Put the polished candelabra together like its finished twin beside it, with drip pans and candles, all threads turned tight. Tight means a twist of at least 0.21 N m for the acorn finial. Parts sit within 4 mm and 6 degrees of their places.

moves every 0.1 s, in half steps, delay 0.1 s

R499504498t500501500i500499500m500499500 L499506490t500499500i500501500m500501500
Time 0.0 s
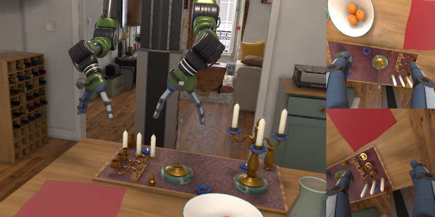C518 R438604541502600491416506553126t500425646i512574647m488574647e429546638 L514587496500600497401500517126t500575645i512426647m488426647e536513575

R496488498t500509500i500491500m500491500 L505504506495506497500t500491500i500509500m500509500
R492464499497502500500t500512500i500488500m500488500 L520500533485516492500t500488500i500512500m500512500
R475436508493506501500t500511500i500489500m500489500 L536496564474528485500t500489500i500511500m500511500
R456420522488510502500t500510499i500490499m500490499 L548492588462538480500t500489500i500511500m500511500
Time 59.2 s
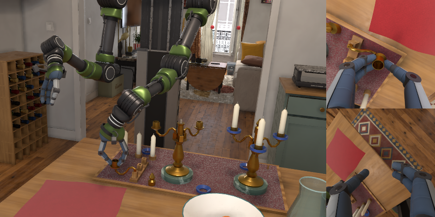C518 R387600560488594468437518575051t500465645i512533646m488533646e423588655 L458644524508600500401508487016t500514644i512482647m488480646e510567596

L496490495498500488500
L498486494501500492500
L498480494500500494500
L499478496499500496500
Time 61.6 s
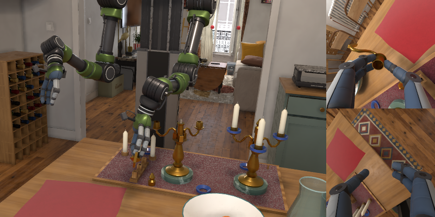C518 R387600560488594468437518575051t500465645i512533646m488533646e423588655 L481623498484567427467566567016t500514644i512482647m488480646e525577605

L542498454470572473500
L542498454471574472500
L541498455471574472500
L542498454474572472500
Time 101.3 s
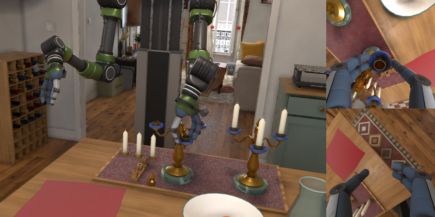C518 R388600560488594468437517575051t500465645i512533646m488533646e423588655 L521609506504600509424509436050t500534645i512467647m488466647e537571594

L455448509503510497500t500505500i500495500m500495500
L420458520506514495500t500504500
L396498526508518494500m500498500
L392542524508516494500
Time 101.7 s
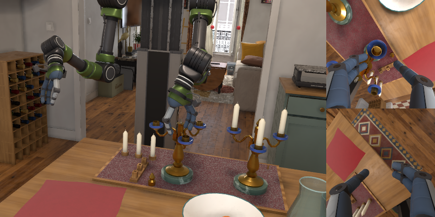C518 R388600560488594468437517575051t500465645i512533646m488533646e423588655 L511601509507599510420512442059t500539645i512462647m488462647e532570592

L409588517506510492500t500501500
L430616510504502492500
L450630503500494494500
L460630500497488497500
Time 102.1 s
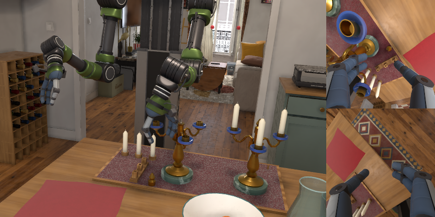C518 R387600560488594468437518575051t500465645i512533646m488533646e423588655 L498617512512598513419517445060t500539645i512462647m488462647e526570595

L472624498496484498500
L480616498495482497500
L487602498496484498500
L493586498497488497500
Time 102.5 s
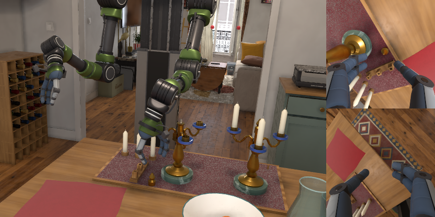C518 R388600560488594468437518575051t500465645i512533646m488533646e423588655 L494635513513598512424518437060t500539645i512462647m488462647e524571596

L496558495
hold
hold
hold
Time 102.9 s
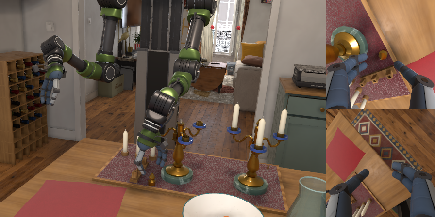C518 R388600560488594468437518575051t500465645i512533646m488533646e423588655 L494642513513598512426518435060t500539645i512462647m488462647e524571596

hold
L499524496t500496500i500504500m500504500
L500544494t500495500i500505500m500505500
L499562493t500495500i500505500m500505500
L499566493t500495500i500505500m500505500
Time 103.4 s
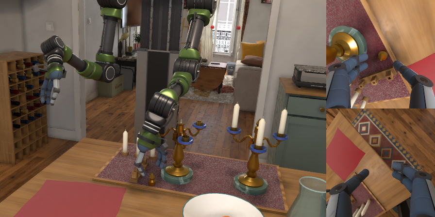C518 R388600560488594468437518575051t500465645i512533646m488533646e423588655 L494646513513598512426518435053t500536645i512465647m488465647e523570594

L498564491498500501500t500495500i500505500m500506500
L498558494t500495500i500505500m500506500
L498540491t500495500i500505500m500506500
L499526493t500495500i500505500m500506500
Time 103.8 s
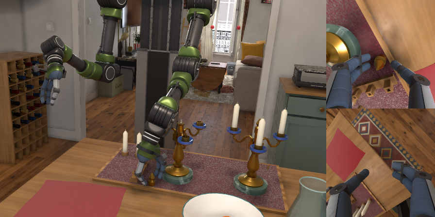C518 R387600560488594468437518575051t500465645i512533646m488533646e423588655 L493655513513599512426517434042t500530645i512471647m488471647e522567591

Lt500495500i500505500m500506500
Lt500496500i500505500m500506500
Lt500496500i500505500m500506500
Lt500496500i500505500m500501499
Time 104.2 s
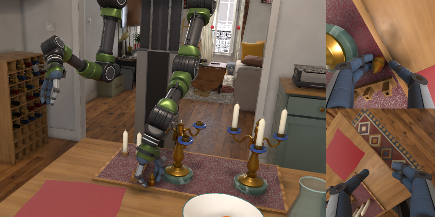C518 R387600560488594468437518575051t500465645i512533646m488533646e423588655 L493655512512599511426516434032t500526645i512477647m488477647e522566591

L503514497t500495500i500505500
Li500505500
Lt500495500i500500499m500499500
Lt500495500i500499500
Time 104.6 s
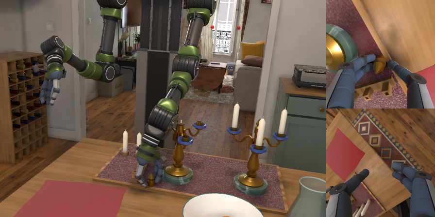C518 R387600560488594468437518575051t500465645i512533646m488533646e423588655 L493655512512599511426516434027t500524645i512481647m488478646e522567591

Lt500495500
R500498497 L503508497t500495500
R500488497e506488513 L503498497t500495500e505506525
R502474496e507472515 L503482497t500498499i500502499m500501500e507490523
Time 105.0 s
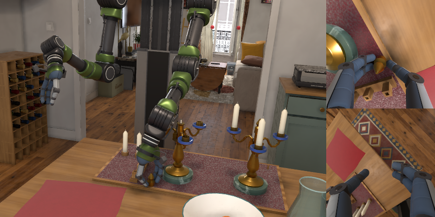C518 R387599560488594468437518575051t500465645i512533646m488533646e423588655 L493655512512599511426516434023t500520646i512480647m488478646e522567591

R502458496e507456515 L500464494t500495498i500505498m500504499e505472522
R500444497e506448513 L498448494t500492496i500509497m500508498e506468526
R500436497e505446509 L498440494t500487495i500511497m500511497e506468529
R500436497e505446509 L498440494i500509498e506468529
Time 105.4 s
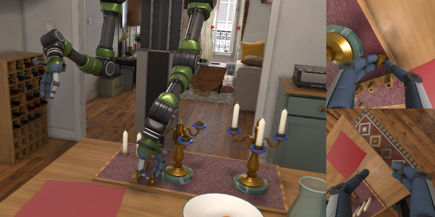C518 R388590560488594468437518575051t500465645i512533646m488533646e423580654 L493646513512599511426517434008t500511642i512488644m488485645e522559591

R500442497e505446512 L499446493t500492497i500507498m500507498e506466526
R500446497e506446513 L499450493t500494498i500506498m500506498e507464523
R500448497e507446515 L499452493t500507505i500497503m500497503e507464523
R500448497e507446515 L499452493t500506506i500497504m500497504e507464523
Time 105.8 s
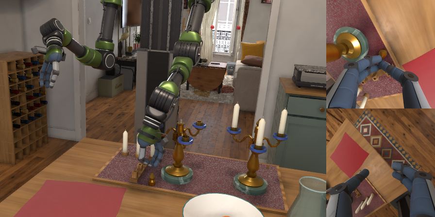C518 R388580560488594468437517575051t500465645i512533646m488533646e423570654 L493637513513599511426517434000t500505641i512493643m488491643e522549592

R500448497e507446515 L499452493t500505505i500498503m500498503e507464523
R500446497e507446515 L499450493t500499502i500502501m500503501e505464525
R500446497e507446515 L498450491t500496500i500504500m500505500e505464525
R499448496e507446515 L498452491t500495500i500504500m500505500e505464525
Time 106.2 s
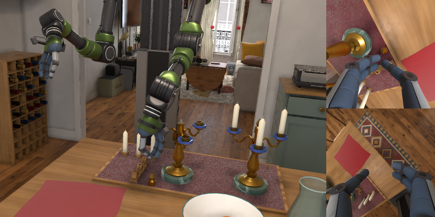C518 R388572560488594468437518575051t500465645i512533646m488533646e423563654 L493628513513599511426517434001t500509646i512492646m488489646e522542591

R499448496e507446515 L498452491t500497500i500504500m500505500e506466526
R499450496e507448515 L499454493t500498499i500501499m500502499e506466526
R500456497e510448518 L499460493t500492496i500507497m500506497e507464523
R500466497e511454522 L499472493t500486493i500511495m500510495e504468520
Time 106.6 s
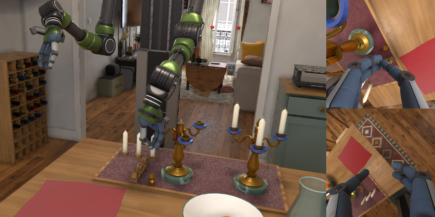C518 R387562560488594468437518575051t500465645i512533646m488533646e422552654 L493618513513599511426517434000t500505645i512495646m488495646e522530591

L499486493
Lt500495498i500505499m500504499
Lt500499500i500501500m500500501
Lt500501500i500501500
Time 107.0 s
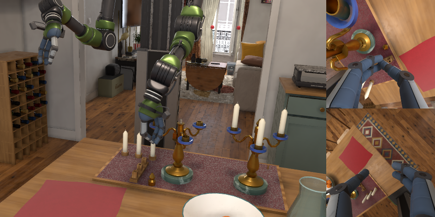C518 R387560560488594468437518575051t500465645i512533646m488533646e423548655 L493616513512599511426517434000t500503644i512496646m488495646e522526590

hold
L498508491t500499499
Lt500498499
L499496493497498503500t500497499i500502499
L498470494491496505500
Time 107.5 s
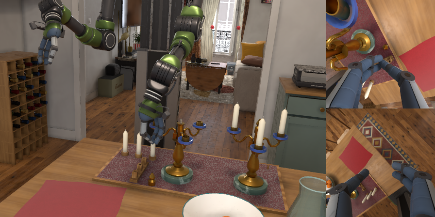C518 R387559560488594468437518575051t500465645i512533646m488533646e423548655 L493615513512599511427516434000t500504645i512496646m488495646e522526591

L496442495479494512500
L491416492466490521500m500501499
L485398492455486528500
L480388488448484531500
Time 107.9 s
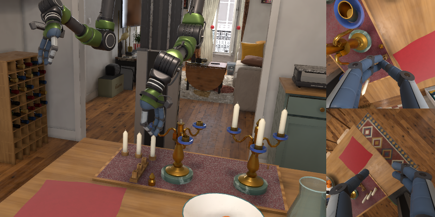C518 R387559560488594468437518575051t500465645i512533646m488533646e423548655 L492603511502600495429498429000t500504645i512496646m488495646e527537605

L480394488449486530500
L480412488460490524500
L484436487472492516500
hold
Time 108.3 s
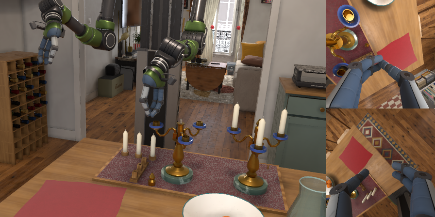C518 R387559560488594468437518575051t500465645i512533646m488533646e423548654 L488587510489595471436471428000t500504645i512496646m488495646e530543617

L496488493
hold
hold
L500504497
hold
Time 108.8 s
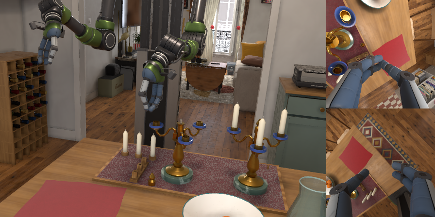C518 R387559560488594468437518575051t500465645i512533646m488533646e423548654 L488585509488594468438468429000t500504645i512496646m488495646e530543618

B492500500
B477501500
B462502500
B453502500
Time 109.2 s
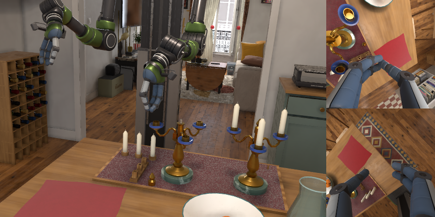C518 R389560567488594469437517576051t500465645i512533646m488533646e425548664 L489586516489594469438469428000t500504645i512496646m488495646e532544628

B452501500
B459501499
B473501499
hold
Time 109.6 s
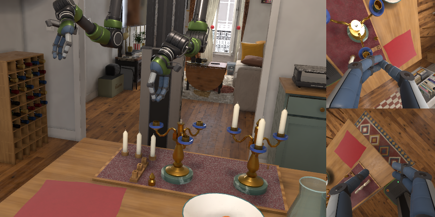C518 R393558590487594467437518575051t500465645i512533646m488533646e428548681 L493583538488594467438467429000t500504645i512496646m488495646e536543644

hold
hold
hold
hold
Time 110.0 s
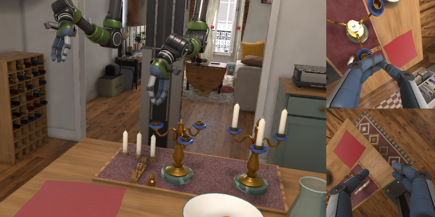C518 R392561583488594469437517576051t500465645i512533646m488533646e428548680 L493586533488594469438469428000t500504645i512496646m488495646e536543643

hold
hold
hold
hold
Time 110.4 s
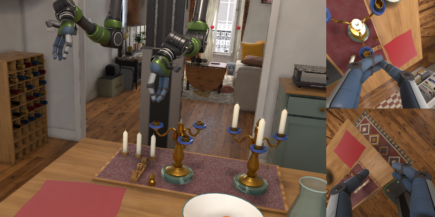C518 R393559588488594468437518575051t500465645i512533646m488533646e428548681 L493584536488594468438468429000t500504645i512496646m488495646e536543644

hold
hold
hold
hold
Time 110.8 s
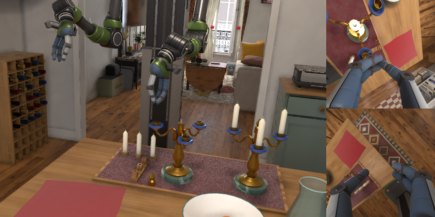C518 R393560586488594468437517576051t500465645i512533646m488533646e428548680 L493585535488594468438468429000t500504645i512496646m488495646e536543644

L504502499502500499500
L523508493512494495500
L548514488525490492500
L572518483541482486500
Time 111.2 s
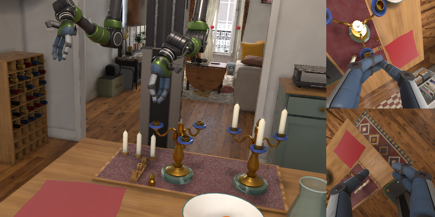C518 R393559586488594468437518576051t500465645i512533646m488533646e428548680 L496585535491596473439473426000t500504645i512496646m488495646e536543642

L587522482551478480500
L585532483557476478500
L572540486553476479500
L549546490541482483500
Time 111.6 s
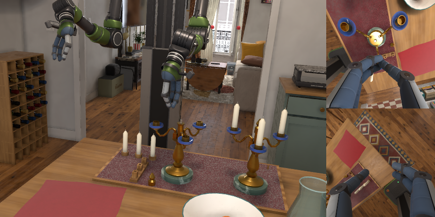C518 R393559586488594468437517576051t500465645i512533646m488533646e428548680 L510590533503600502447503415000t500504645i512496646m488495646e535536628

L528548492529488488500
L510536494518492493500
L503522495
hold
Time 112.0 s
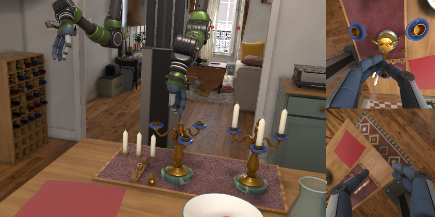C518 R393559586488594468437517576051t500465645i512533646m488533646e428548680 L513595533508599515453517413000t500504645i512496646m488495646e534531621

hold
hold
L487484482500502500500t500498500m500501500
L473462468500506500500t500506501i500494501m500494501
L459432451500510500500t500518501i500481501m500481501
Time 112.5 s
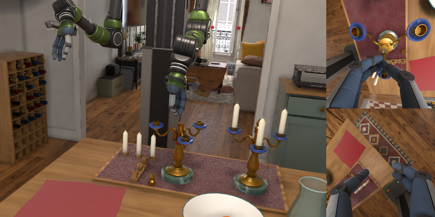C518 R393559586488594468437518576051t500465645i512533646m488533646e428548680 L513594533508598515453517414000t500504645i512496646m488495646e533529619

R499504496 L450414441500512500500t500528501i500476501m500476501
L442402434500514500500t500523500i500479500m500478500
L439396431500514500500t500515499i500485499
L440396430500514500500
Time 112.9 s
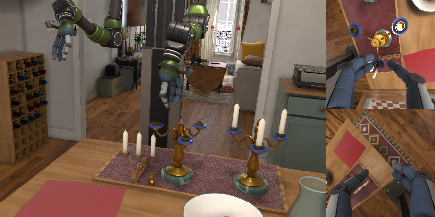C518 R393559586488594468437517576051t500465645i512533646m488533646e428548680 L504579524509598515447517417041t500530646i512473647m488471647e528520609

L442400431500514500500t500503500m500497500
L450416441500512500500
L460434450
L476462465
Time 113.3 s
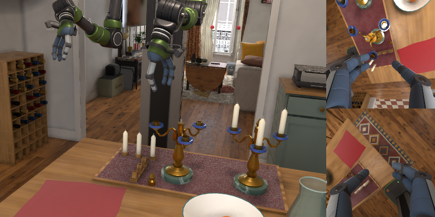C518 R393559586488594468437517576051t500465645i512533646m488533646e428548681 L496563515511598514441517421050t500534646i512467646m488467647e523506599

L486482478498502501500
hold
hold
hold
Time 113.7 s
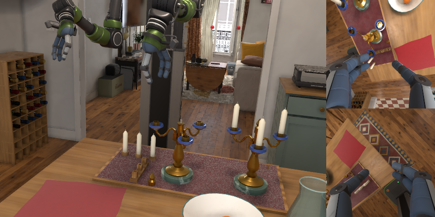C518 R393559586488594468437518576051t500465645i512533646m488533646e428548681 L493559512511599513440517422050t500535646i512467646m488467647e522503598

hold
L498508491
R500510497e507510515 L498514491e503532516
R500518497e507518515 L498522491e503540516
R500530497e507530515 L499530490e503552516
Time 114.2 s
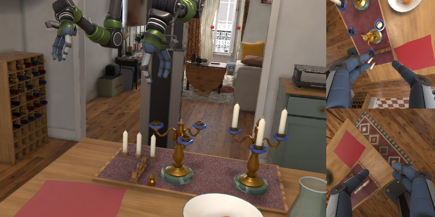C518 R393560586488594468437518576051t500465645i512533646m488533646e428549681 L493560512510599513440517422050t500535646i512467646m488467647e522504598

R500538497e507540515 L499538490e503562516
R499548496e507548515 L499548490e503572516
R499556496e507554515 L498558491e503578516
R499564496e509556516 L498568491e503580516
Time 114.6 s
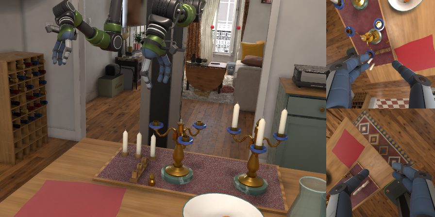C518 R393566586488594468437518576051t500465645i512533646m488533646e428555681 L493565512510599513440517422050t500535646i512467646m488467647e522510598

R500566497e510556518 L498570491e503580516
R500562497e510556518 L498564491e503580516
R500558497e509556516 L499560493e503580516
R500556497e507556515 L499558493e503580516
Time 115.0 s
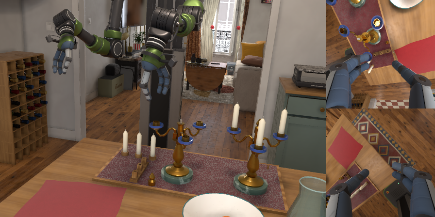C518 R393576586488594468437518576051t500465645i512533646m488533646e429564681 L493576512510599513440517422050t500535646i512467646m488467647e522519598

R500558497e507556515 L499560493e503580516
R500556497e507556515 L498556491e503578516
R500554497e506556513 L498556491e503578516
R500556497e506556513 L498556491e504578515
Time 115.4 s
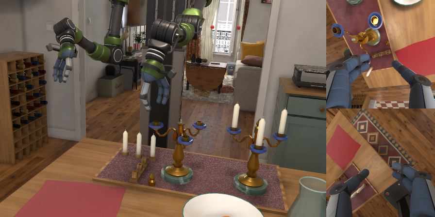C518 R393585586488594468437518576051t500465645i512533646m488533646e429573681 L493584513510599513440517422050t500535646i512467646m488467647e522528598

R500556497e506556513 L498558491e504578515
R500554497e506556513 L498558491e504578515
R500554497e506556513 L499556493e504578515
R500554497e506556513 L499556493e504576515
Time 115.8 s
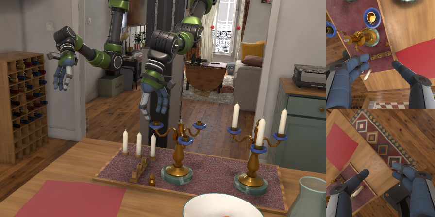C518 R393593586488594468437518576051t500465645i512533646m488533646e429581681 L493593512510599513440517422050t500535646i512467646m488467647e522537598

R500554497e506554513 L499556493e504576515
R500554497e506554513 L499556493e503574513
R500554497e506554513 L498556491e503574513
R500556497e506554513 L498558491e503574513
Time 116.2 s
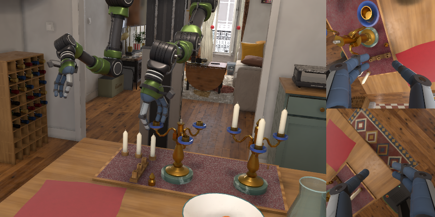C518 R393602586488594468437518576051t500465645i512533646m488533646e429590681 L493601513510599513440517422050t500535646i512467646m488467647e522545598

R500556497e506554513 L498558491e503574513
R500554497e506554513 L499556493e503574513
R500554497e505554512 L499554493e503574513
R500552497e505554512 L499554493e503576513
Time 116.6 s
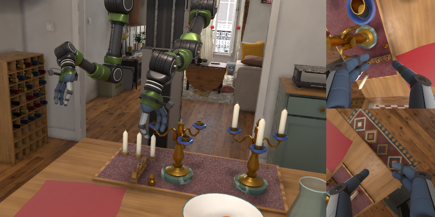C518 R393610586488594468437518576051t500465645i512533646m488533646e429598682 L493610512510599513440517422050t500535646i512467646m488467647e522554598

R500556497e505556512 L499558493e503576513
R500558497e506556513 L499560493e503576513
R500556497e505556512 L499558493e503576513
R500554497e505556512 L499558493e503576513
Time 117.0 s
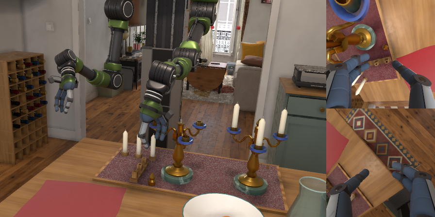C518 R393619586488594468437518576051t500465645i512533646m488533646e429607682 L493618512510599513440517422050t500535646i512467646m488467647e522562599

R500554497e505556512 L499556493e503576513
R500556497e505556512 L499558493e503574513
R499556498e505556512 L499558493e503574513
R499556498e505556512 L498558494e503574513
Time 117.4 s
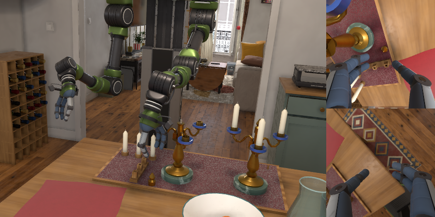C518 R393627586488594468437518576051t500465645i512533646m488533646e429615682 L494627512510599513440517422050t500535646i512467646m488467647e522571599

R500554497e505556512 L498558494e503574513
R500554497e506554510 L498556494e503572513
R500554497e506554510 L499556493e502570512
R500550497e505554509 L499552493e502570512
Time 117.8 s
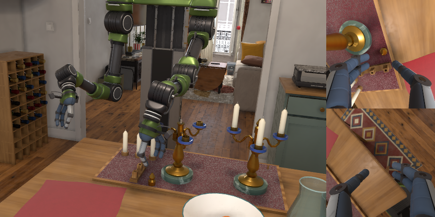C518 R393636586488594468437518576051t500465645i512533646m488533646e429624682 L493635513510599513440517422050t500535646i512467646m488467647e522580599

R500544497e502554506 L499544493e502570512
R500532497e502544506 L499534493e502562512
R500522497e504530507 L499524493e502546512
Re505516509 Le502532512
